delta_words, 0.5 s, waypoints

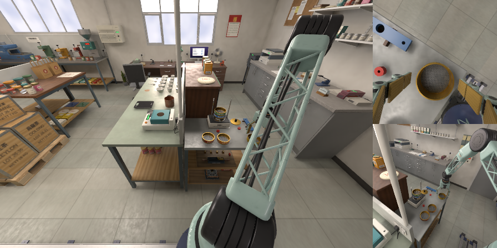R 585 759 755, 0 100 0, 42 0 -91, 136. Base. Camera 804, 0 63 78, 100 0 0

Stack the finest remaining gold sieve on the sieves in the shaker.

R down 4 tipaway 0 close 40 B500500500
